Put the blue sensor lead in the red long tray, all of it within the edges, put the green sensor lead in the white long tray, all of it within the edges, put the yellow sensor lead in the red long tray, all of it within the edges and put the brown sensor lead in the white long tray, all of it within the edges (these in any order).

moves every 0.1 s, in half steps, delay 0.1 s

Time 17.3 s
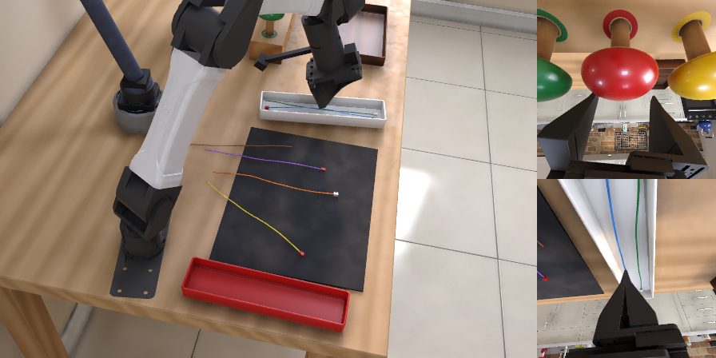C549 R529691467534594500509497600000 L522672536565575490536481591075

R487416486
R488430488496500506500
R489446492497500504500
R493466495497500504497
R494480496
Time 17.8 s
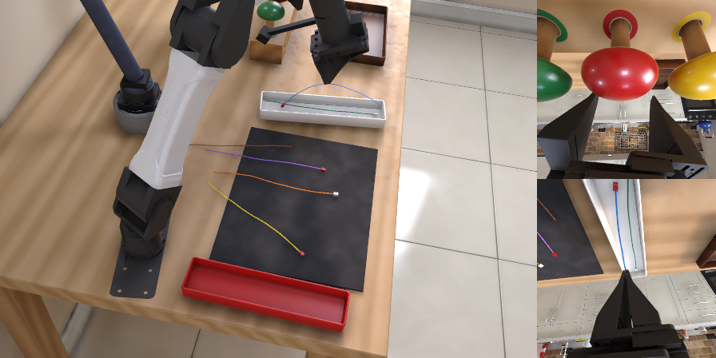C549 R530677467534594501509496599002 L522672536565575490536481591075

R494492496497500504506
hold
R493504495497500504497
hold
R496502497499500503506
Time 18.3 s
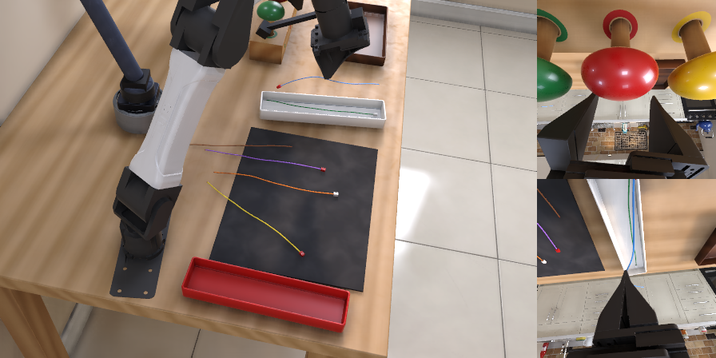C549 R529674467534594500509496600000 L522672536565575490536481591075

hold
hold
hold
hold
hold
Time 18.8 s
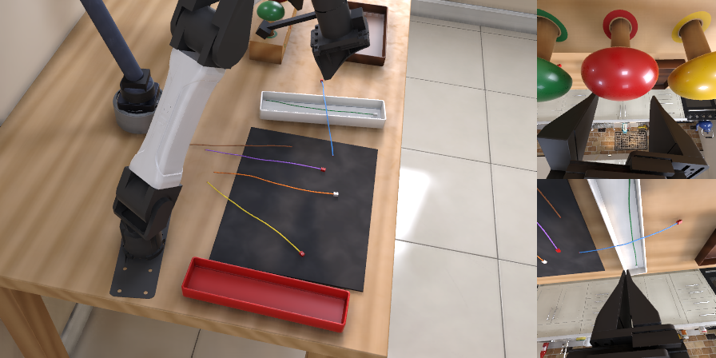C549 R529674467534594500509497600002 L522672536565575490536481591075

hold
hold
hold
hold
R496502497
